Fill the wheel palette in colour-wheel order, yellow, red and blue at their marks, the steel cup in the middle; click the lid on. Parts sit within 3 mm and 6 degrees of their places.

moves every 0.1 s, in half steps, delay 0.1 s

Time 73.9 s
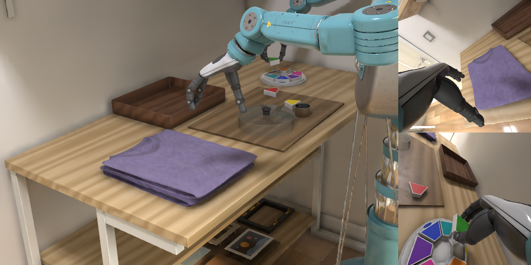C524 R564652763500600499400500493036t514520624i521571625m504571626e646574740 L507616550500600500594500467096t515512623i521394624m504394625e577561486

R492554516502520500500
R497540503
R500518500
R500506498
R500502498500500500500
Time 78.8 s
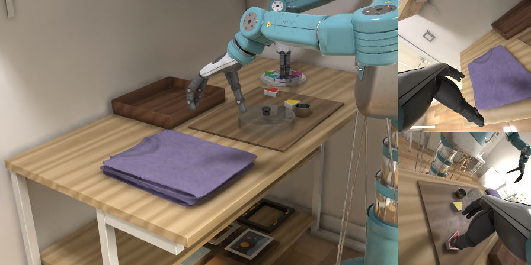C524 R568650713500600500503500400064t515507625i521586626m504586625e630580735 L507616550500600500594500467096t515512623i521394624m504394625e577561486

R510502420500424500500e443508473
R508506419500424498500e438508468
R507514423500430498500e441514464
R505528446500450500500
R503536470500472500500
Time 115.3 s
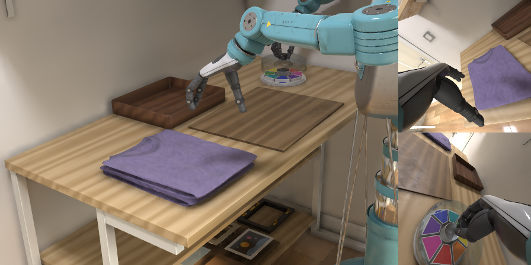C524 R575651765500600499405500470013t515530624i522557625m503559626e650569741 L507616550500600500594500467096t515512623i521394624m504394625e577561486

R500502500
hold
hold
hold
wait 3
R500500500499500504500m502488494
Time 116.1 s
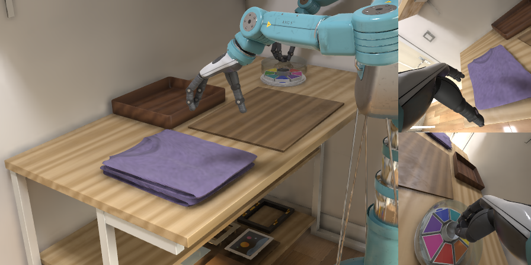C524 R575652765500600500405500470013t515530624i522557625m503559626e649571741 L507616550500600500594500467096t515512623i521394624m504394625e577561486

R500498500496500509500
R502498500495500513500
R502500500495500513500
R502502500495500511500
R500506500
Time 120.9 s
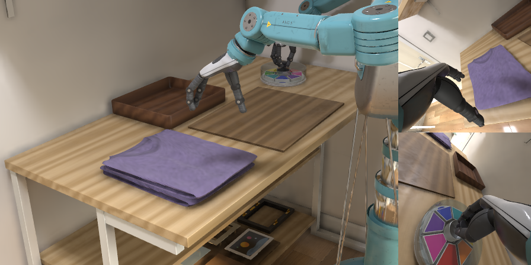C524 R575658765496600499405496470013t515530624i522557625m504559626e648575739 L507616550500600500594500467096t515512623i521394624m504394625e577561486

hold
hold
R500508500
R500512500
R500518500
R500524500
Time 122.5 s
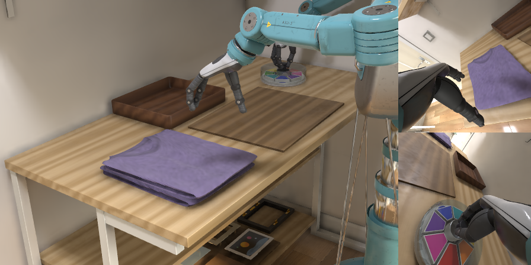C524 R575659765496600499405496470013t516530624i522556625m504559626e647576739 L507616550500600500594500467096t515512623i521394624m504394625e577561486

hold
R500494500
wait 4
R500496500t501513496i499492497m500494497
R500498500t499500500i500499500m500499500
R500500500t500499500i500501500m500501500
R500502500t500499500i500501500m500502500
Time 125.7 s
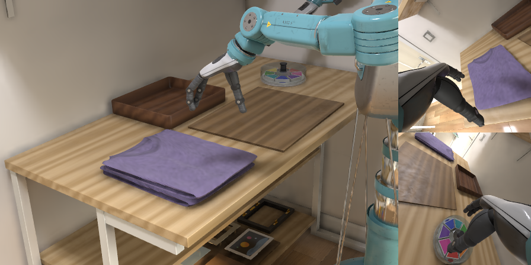C524 R588632754500600500405500470085t515497625i521597626m504596626e670555740 L507616550500600500594500467096t515512623i521394624m504394625e577561486

done
